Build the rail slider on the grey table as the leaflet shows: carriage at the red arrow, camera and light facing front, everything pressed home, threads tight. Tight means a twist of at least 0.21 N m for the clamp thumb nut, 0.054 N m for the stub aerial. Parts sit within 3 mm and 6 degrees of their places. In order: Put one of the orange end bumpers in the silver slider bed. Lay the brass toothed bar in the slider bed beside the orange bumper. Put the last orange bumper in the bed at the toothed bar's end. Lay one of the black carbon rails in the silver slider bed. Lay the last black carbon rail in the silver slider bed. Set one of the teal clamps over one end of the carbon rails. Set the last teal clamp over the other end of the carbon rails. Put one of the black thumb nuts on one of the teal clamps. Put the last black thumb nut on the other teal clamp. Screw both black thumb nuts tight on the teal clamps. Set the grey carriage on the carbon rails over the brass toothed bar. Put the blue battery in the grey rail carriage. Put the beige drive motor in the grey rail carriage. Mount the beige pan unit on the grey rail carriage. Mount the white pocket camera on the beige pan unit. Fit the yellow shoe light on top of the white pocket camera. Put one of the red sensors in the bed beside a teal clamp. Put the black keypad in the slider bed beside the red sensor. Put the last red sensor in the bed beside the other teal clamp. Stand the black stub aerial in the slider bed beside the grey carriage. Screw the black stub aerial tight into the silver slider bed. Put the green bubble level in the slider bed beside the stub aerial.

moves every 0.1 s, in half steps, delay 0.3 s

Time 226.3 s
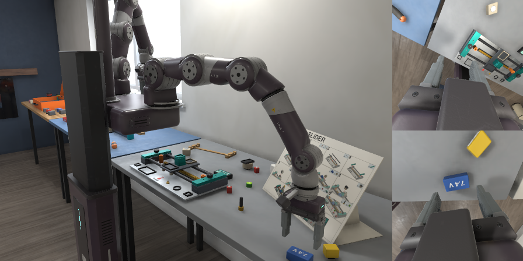C513 R574622439500600500574500433078e539510466 L441552659500600500585500447056e428439620

R503560508500498500500
R503568506
R501556504 L498498500
R498532502
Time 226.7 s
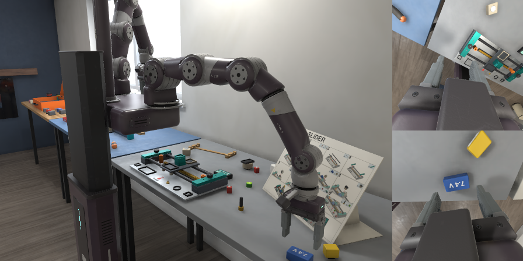C513 R574625440500600500574500433078e539513466 L441552659500600500585500447056e428439620

hold
R498498500
R498498500500500500460
R498498500500500500460
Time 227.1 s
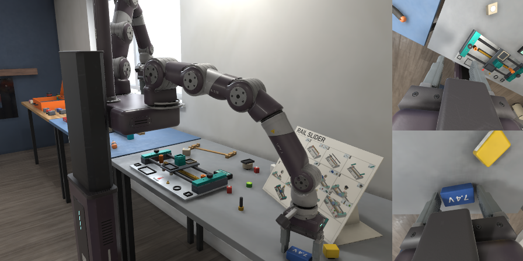C513 R574637440500600500575500434078e538525467 L441552659500600500585500447056e428439620

R498498500500500500460
R498498500500500500490
R498498500500500500490
R498498500500500500490
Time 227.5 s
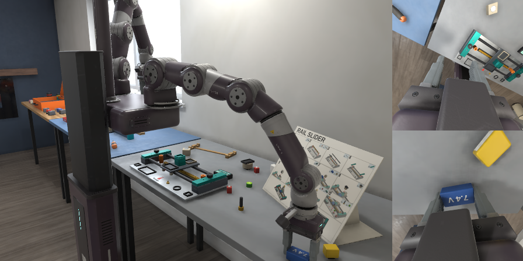C513 R574637441500600500575500434063e538526467 L441552659500600500585500447056e428439620

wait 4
R495468507500496500500
R486440518500488500500
R466430547500478500500
R444438576500466500500
R432454594500456502500
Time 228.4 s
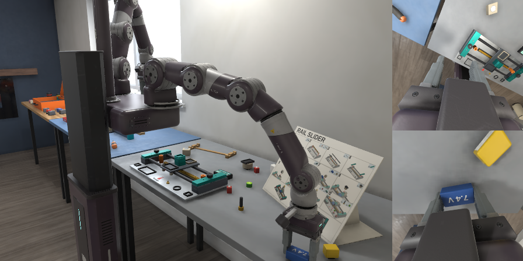C513 R574635441500600500576500434063e539523467 L441552659500600500585500447056e428439620

R427470603500452502500
R426482605502452502500
R425486603502452502500
R425490603500452502500
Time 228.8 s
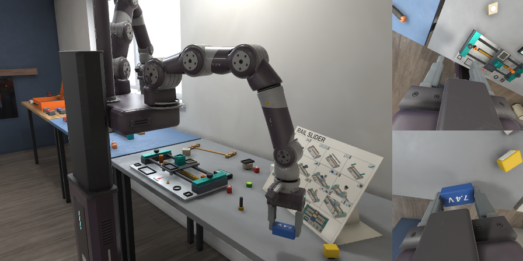C513 R563622457501600499591499458063e540497473 L441552659500600500585500447056e428439620

R426490605500450502500
R426488605500444502500
R424488605502434502500
R426488605502428502500
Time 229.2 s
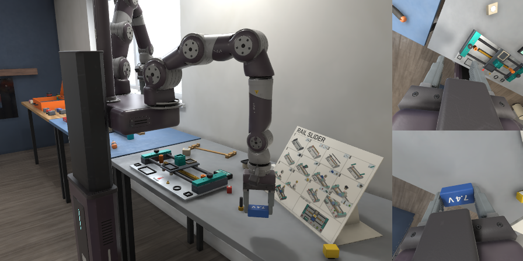C513 R549619477501600499599499488063e542492480 L441552659500600500585500447056e428439620

R426490605502426500500
R426490605502424500500
R424488605502422500500
R424488605502424502500
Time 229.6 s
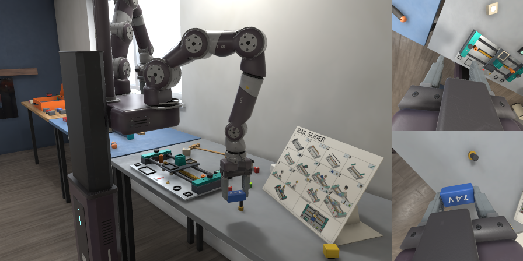C513 R534617499500600499594500534063e546490495 L441552659500600500585500447056e428439620

R424488605502426502500
R422488608502424502500
R422488606502424502500
R422488606502428502500e368492682 Le500498500
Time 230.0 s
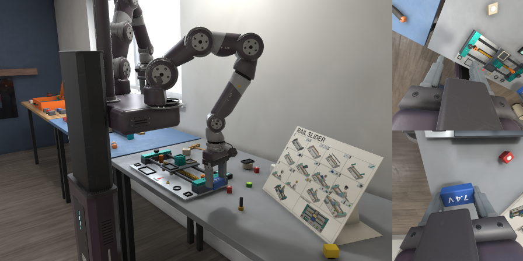C513 R517614524500600499556501583063e545494535 L441552660500600500585500447056e428439620

R421488604502432502500
R421488604502434502500
R423488601502438502500
R425488601503444504500
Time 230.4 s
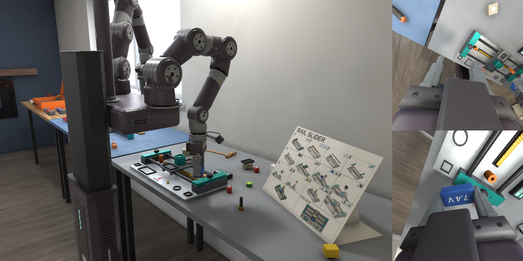C513 R503612543501600499512501599063e526493567 L441552660500600500585500447056e428439619

R425492601503448504500
R427504601502454502500
R430516596500462502500
R448534574500470502500
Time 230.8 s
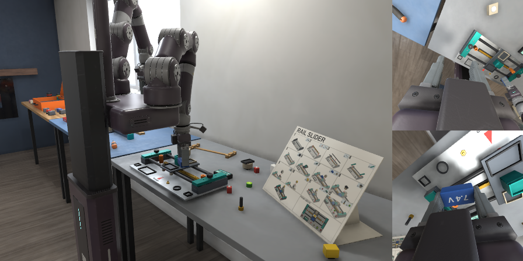C513 R488610565501600499467501595063e492486585 L441552660500600500585500447056e428439620

R468544547502480502500
R485530520502490502500
R495510505
R500500498
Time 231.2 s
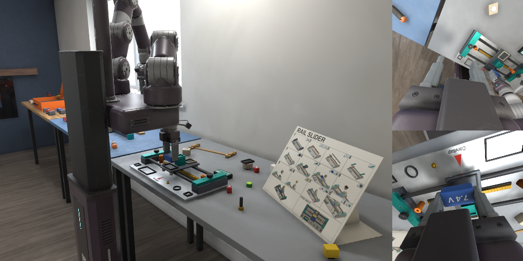C513 R473616585501600499440501580063e473490589 L441552660500600500585500447056e428439620

hold
hold
hold
hold
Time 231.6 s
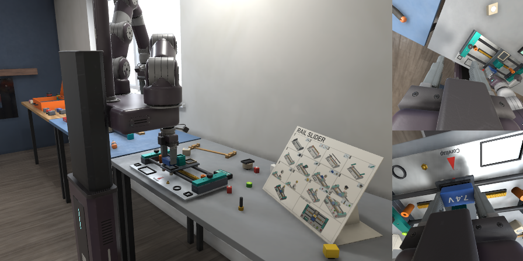C513 R472619587500600500438500579063e473491590 L441552660500600500585500447056e428439620

R501500496
hold
hold
hold
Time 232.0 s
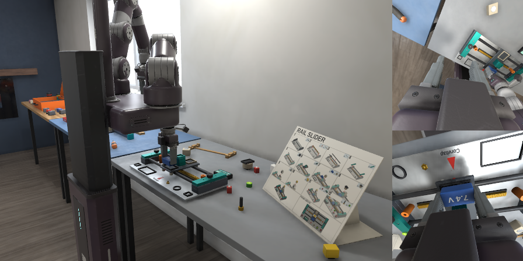C513 R472619587500600500438500579063e472491590 L441552660500600500585500447056e428439620

R504502497498498502500
R508506497499498504500
R508506497499500504500
R502504498
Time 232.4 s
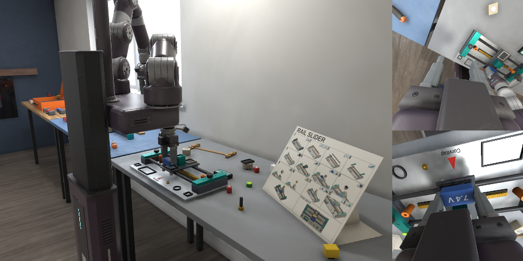C513 R473619587499600499438500578063e473492590 L441552660500600500585500447056e428439620

R500504498
R500504498
R500504498
R500506498
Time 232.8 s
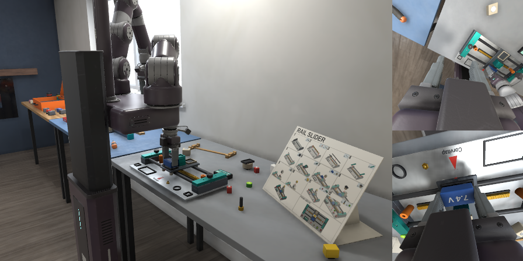C513 R474621587497600498438500578063e475493591 L441552660500600500585500447056e428439620

R500508498
R500508498
hold
R500506498
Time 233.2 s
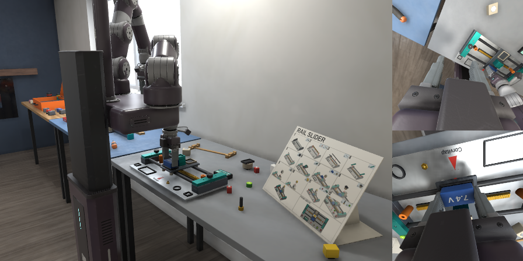C513 R474621587498600498438500578063e475494591 L441552660500600500585500447056e428439620

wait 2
R500510498
R500514498
R500516498
R500514498
R500516498
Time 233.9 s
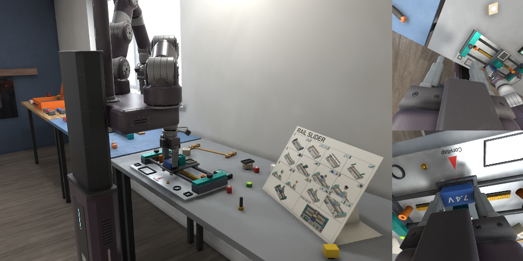C513 R473622587498600498438500578063e475494591 L441552660500600500585500447056e428439620

R500518498
hold
hold
hold
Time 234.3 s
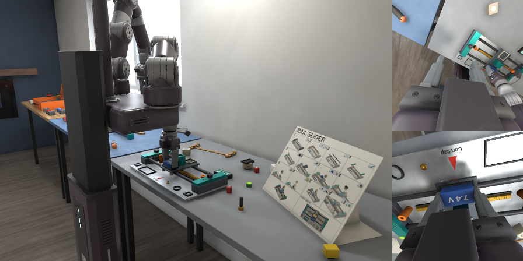C513 R473623587498600499438500578063e475495591 L441552660500600500585500447056e428439620

R500510498
R500502498
R500498498
R500496498
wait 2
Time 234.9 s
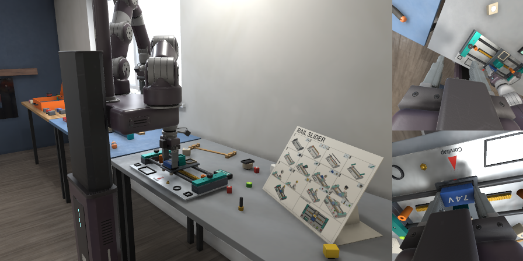C513 R473623587498600499438500578063e475495591 L441552660500600500585500447056e428439620

R500496498
hold
hold
R500498498502500500518
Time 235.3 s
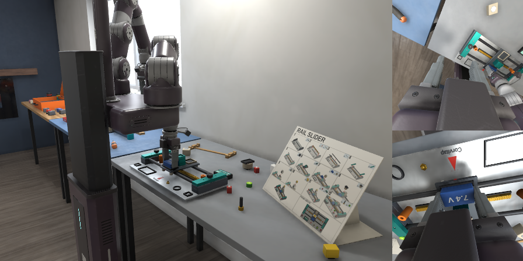C513 R473622587498600498438500578063e475495591 L441552660500600500585500447056e428439620

R500500498
R499500496500500500500
hold
R500500498
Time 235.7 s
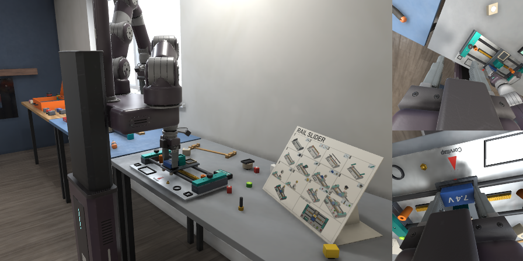C513 R473622587498600498438500578068e475495591 L441552660500600500585500447056e428439620

hold
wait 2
R500474498 L518522502500498500500
R503448495500504500500 L541548506500494500500
R514426486500518500500 L560572512502488500500
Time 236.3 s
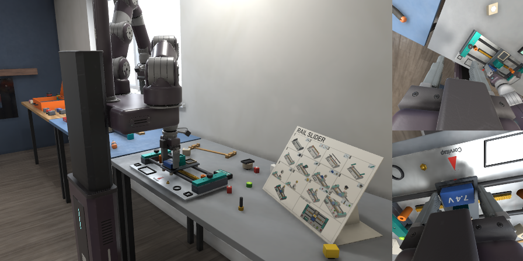C513 R473623587498600498438500578081e475495591 L441552660500600500585500447056e428439620

R525414476500536500500 L570588513502484500500
R541416462500558500500 L576598512500480500500
R552428450500572500500 L579598513502478498500
R555442448498580500500 L577598514502476498500
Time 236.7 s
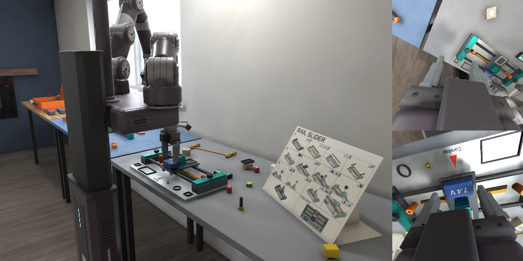C513 R474613586498600499442500582081e476485588 L448561662500600500587500451056e434444628

R552452450498582500500 L574598512502476498500
R550458453498584498500 L576598512502476498500
R548462455498584498500 L577598514502476498500
R547466457500584498500e539466448 L574598512504478497500e534556515
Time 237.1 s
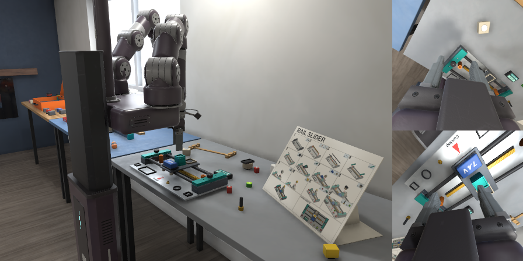C513 R484597578497600501488499599081e487470579 L465583665499600499594501465056e451461642

R545466458500584498500e532468439 L570596511504482497500e529550508
R543466458498582500500 L556584508502488498500e542590508
R545466458498584500500 L541568506500492498500e527576504
R550464455498584498500 L521536503502496498500
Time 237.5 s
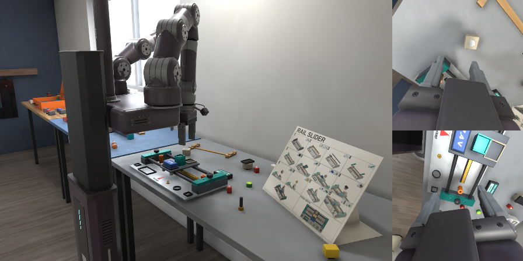C513 R496588568498600502554499584081e498460566 L482607668499600499599501484056e467487648

R552460450498578498500 L506510501
R541466460498556500500
R528476472498534500500
R522482481498522498500
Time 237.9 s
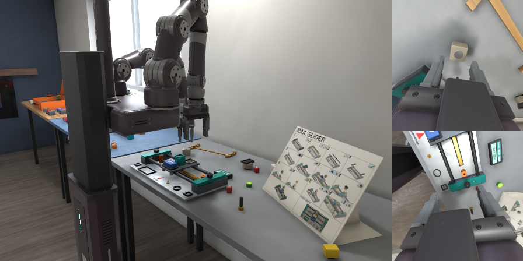C513 R505582560499600502590500544081e503454556 L489619670499600499599501489056e471497649

R520482483498518498500
R520482483500518498500
R522482481498518498500
R522482481498520500500
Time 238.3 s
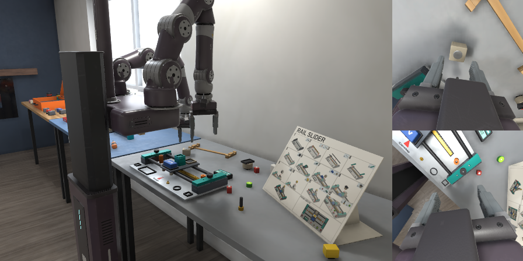C513 R512577553500600501599500513081e507449546 L489619670500600500599500489056e471497649

R532472471500532502500
R552456452502550502500 L500498498
R563450443502566500500
R561454441498576500500
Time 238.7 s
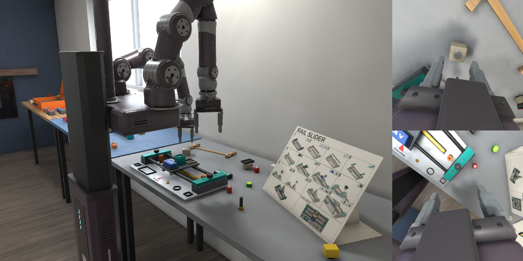C513 R516574550501600500600499501081e507447542 L489619670500600500599500489056e471497649

R557458446496582501500
R557458448496584501500
R561456443498580498500
R564454439498576498500
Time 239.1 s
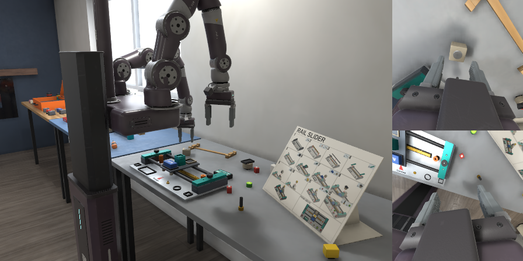C513 R528564539500600502590501457081e505441528 L489619669500600500599500489056e471497649

R559462441498564500500
R550476451498544500500
R534488469496524501500
R514494486496510499500
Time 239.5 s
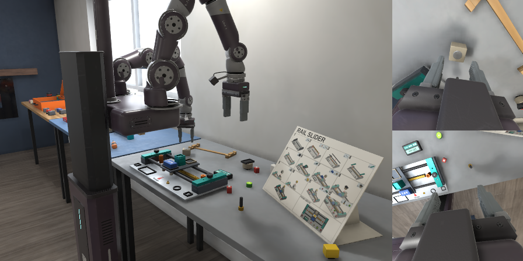C513 R541555528500600501550501414081e502439520 L489619670500600500599500489056e471497649

R501498496498502498500
hold
hold
L498520500
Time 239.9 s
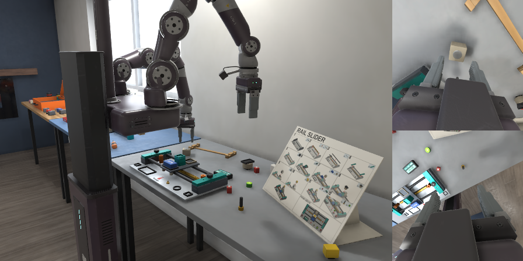C513 R549552521500600500530500405081e504440518 L490619669500600500599500489056e471497649

L498556502
L498574502
L498570500
L496548501
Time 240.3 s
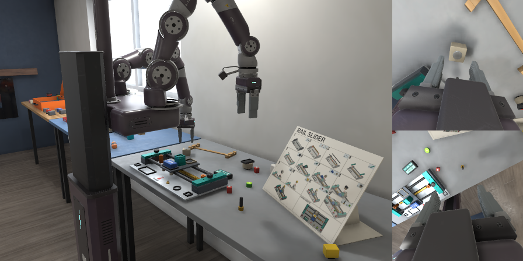C513 R548552521500600500530500405081e504440518 L489622670500600500599500489056e471502650

hold
L498502498
L500498498500500500460
L500498498500500500460
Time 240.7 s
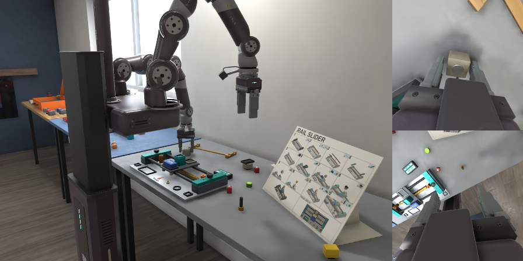C513 R549552521500600500531500405081e504440518 L489634670500600500599500489056e472512650

L500498500500500500460
hold
hold
L498498498
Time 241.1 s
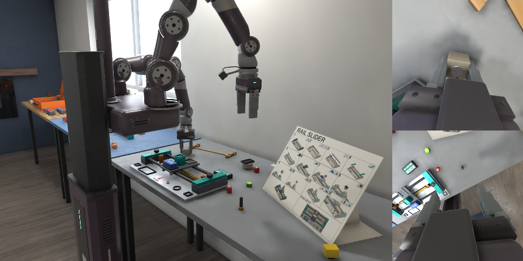C513 R548552521500600500530500405081e504440518 L489635670500600500599500489041e472512650

hold
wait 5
L495470497500506500500
L487444492500516500500
L465426483500536500500
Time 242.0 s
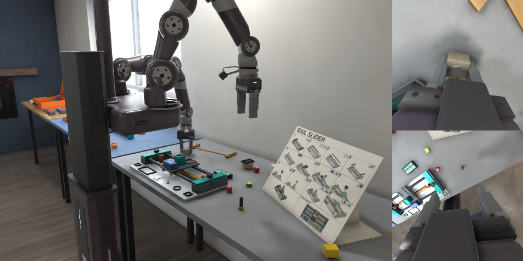C513 R548552521500600500530500405081e504440518 L489635670500600500599500489042e472512650

L442424474500554500500
L440438472500548500500
L451460479498532502500
L472480488498516502500
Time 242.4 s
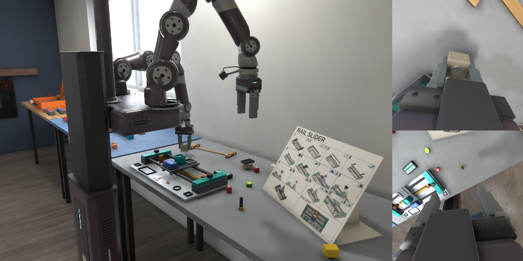C513 R549552521500600500531500405081e504440518 L484623667500600500595500470042e469497650

L491492495
L498498498500502500500
hold
hold
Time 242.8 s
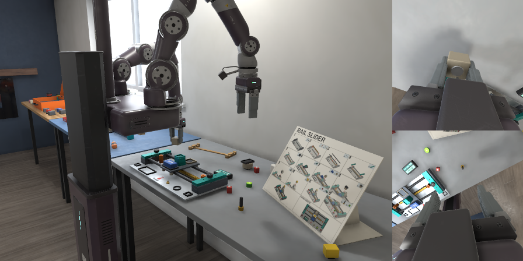C513 R548552521500600500530500405081e505440518 L476616664500600500587500451042e466491651

hold
B502494500
B505484500
B509472500
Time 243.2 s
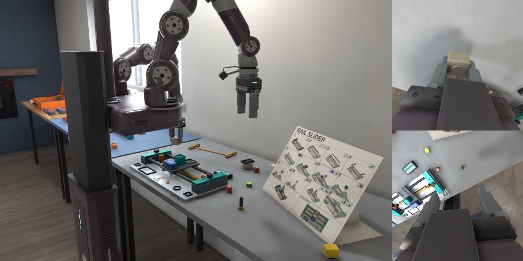C513 R548552521500600500531500405081e504440518 L476617664500600500587500451042e466491651

B512462501
B514452501
B516445501
B518440500
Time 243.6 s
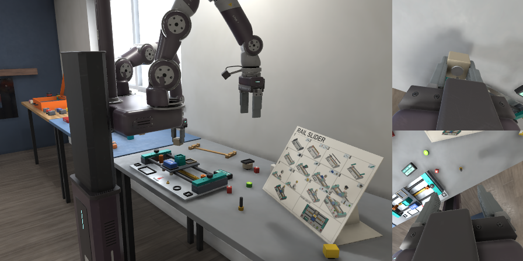C513 R555551517501600500531499405081e514440512 L482617659500600500587499451042e475491644

B519438500
B520438501
B519439501
B517443501
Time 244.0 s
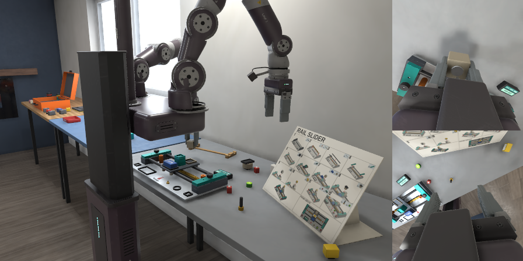C513 R576552502500600500531500405081e535440497 L503616644500600500587500451042e496491629

B515450501
B513459500
B510468500
B507479500
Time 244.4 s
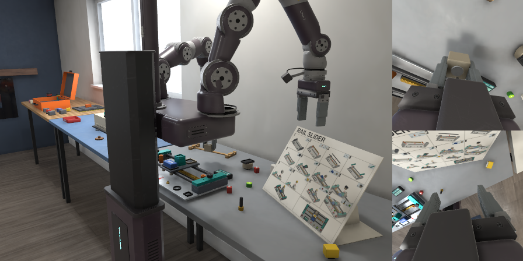C513 R596552489500600500531500405081e552440485 L523617631500600500587500451042e512491618

B503491500
hold
hold
hold
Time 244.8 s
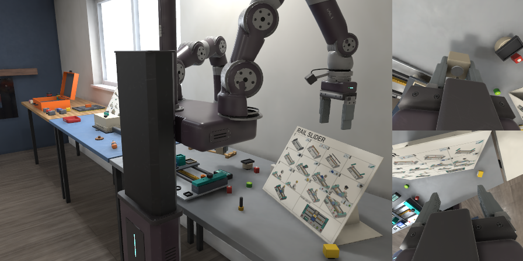C513 R608552480500600500531500405081e564439477 L535616622500600500587500451042e524491609

hold
hold
L472492484
L436490473500502500500
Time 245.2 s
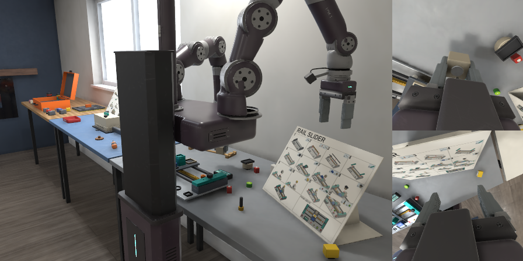C513 R608552480500600500531500405081e564440477 L534617622500600500587500451042e525491609

L403488459
L386490451500506500500
L381494446500526500500
L384498447498546502500
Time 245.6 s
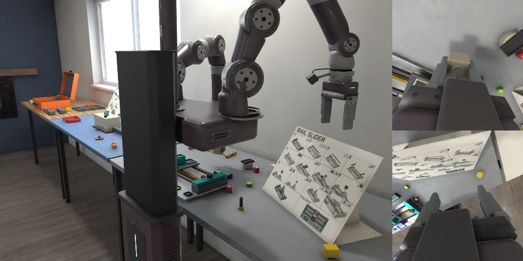C513 R608552480500600500531500405081e564440476 L526615619500600500587500450042e519488611

L405504457499552504500
L429510467501544504500
L461508479500526502500
L487502492500510502500
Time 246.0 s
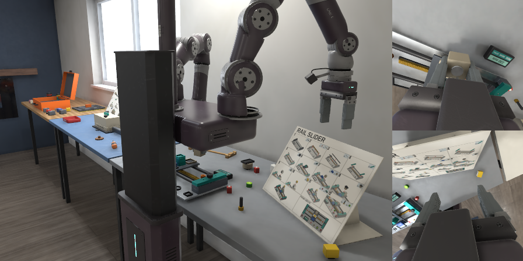C513 R608552480500600500531500405081e564440477 L505615609501600500576499435042e507488617

hold
hold
hold
hold
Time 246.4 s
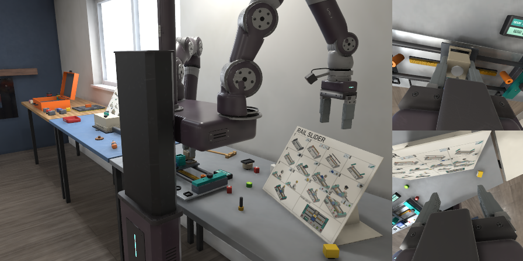C513 R608552480500600500531500405081e564440477 L495616605499600500561500421042e500491620

L497504496502502498500
L499510494503502495500
L499510494
L499506496
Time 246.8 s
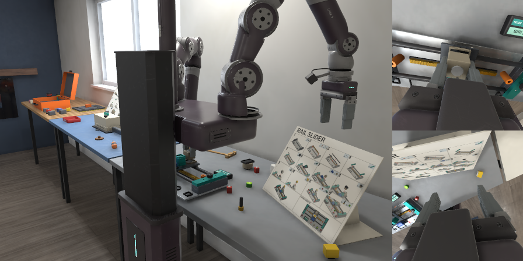C513 R608552480500600500531500405081e564440477 L495616605499600500561500421042e500491620

L500502498
L500502500
L498504498
L498504498
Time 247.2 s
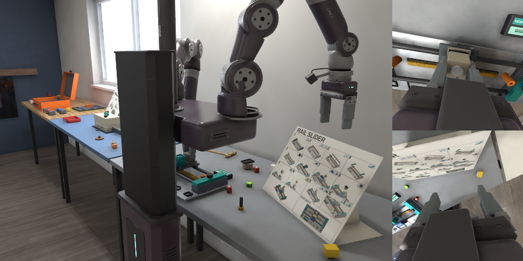C513 R608552480500600500531500405081e564440477 L495619604501600501560500420042e500494621

L498504498
L500504498
L500504498
L498502498
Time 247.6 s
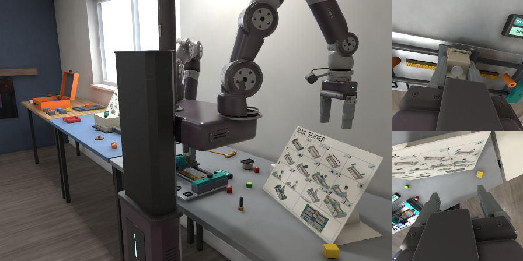C513 R608552480500600500531500405081e564440477 L495620604501600501560500420042e500496621

L498502498
L498504498
hold
hold
